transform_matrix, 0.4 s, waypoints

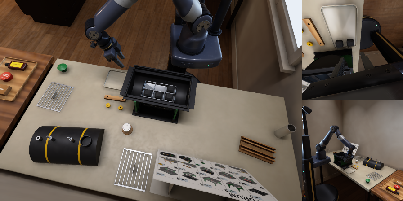R 210 -379 918, -2 42 -91, -100 -6 0, 49. Base. Camera 818 -218 1630, -47 0 -88, -3 100 1
matrix: 0.058 -0.998 -0.022 0.210 -0.906 -0.062 0.419 -0.379 -0.419 -0.005 -0.908 0.918; gripper: 0.049
base: 0.000 0.000 0.000

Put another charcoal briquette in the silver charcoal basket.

matrix: -0.143 -0.985 0.094 0.209 -0.836 0.171 0.521 -0.367 -0.530 -0.004 -0.848 0.838
